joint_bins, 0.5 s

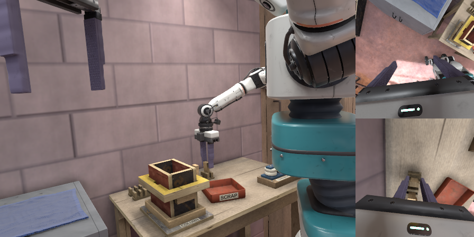R joints 86 66 -113 97 -95 64 -22, 430 -393 66, 0 0 -100, -81 59 0, 38. L joints -19 127 33 89 125 -98 18, 416 405 450, 0 0 -100, 0 -100 0, 128. Torso joints 388. Base. Camera 127 675 431, 38 -92 -12, -92 -37 -6

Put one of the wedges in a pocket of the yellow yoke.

135 133 132 134 130 138 128 0 128 128 128 128 128 128 128 255 128 128 128 128
